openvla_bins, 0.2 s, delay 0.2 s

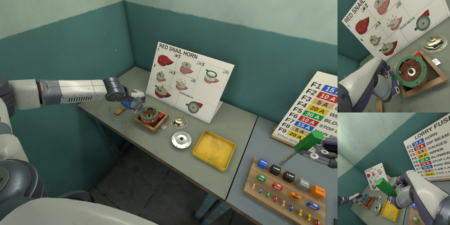R 374 95 433, -83 -13 54, 48 -65 59, 12, tips 15 28 124, 15 63 125, 7 45 63, -10 43 56, -22 42 51. L -145 -18 796, 0 67 74, -50 64 -58, 3, tips 18 -33 106, 18 -59 108, 6 -44 67, -10 -41 59, -22 -41 54. Base. Head 24 48. Camera 646, 0 -67 -74

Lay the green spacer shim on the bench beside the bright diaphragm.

128 128 128 128 128 128 0 128 128 128 128 128 128 128 128 128 128 128 128 128 128 128 136 149 106 129 102 96 0 128 128 128 128 128 128 128 128 128 128 128 128 128 128 128 128 128 128 128 128
